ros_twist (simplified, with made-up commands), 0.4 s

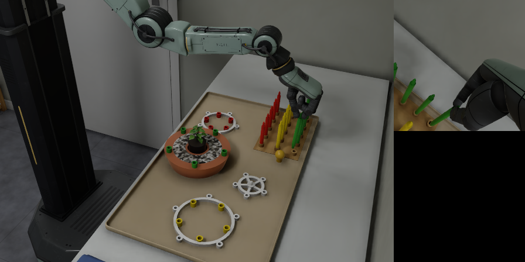R 818 153 171, 0 0 -100, 98 20 0, 0, tips 19 44 148, 22 66 150, 8 52 79, -14 50 71. Base. Camera 1055 -924 907, -39 70 -60, 87 49 0

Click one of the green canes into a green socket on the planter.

twist: {linear: {x: 0.000, y: 0.000, z: 0.025}, angular: {x: 0.00, y: 0.00, z: 0.00}}
gripper: {position: 0.000}
thumb: {thumb_x: 0.000, thumb_y: 0.000, thumb_z: 0.000}
index: {index_x: 0.000, index_y: 0.000, index_z: 0.000}
middle: {middle_x: 0.000, middle_y: 0.003, middle_z: -0.002}
ring: {ring_x: 0.000, ring_y: 0.002, ring_z: -0.004}
cmd_vel: {linear: {x: 0.000, y: 0.000}, angular: {z: 0.000}}
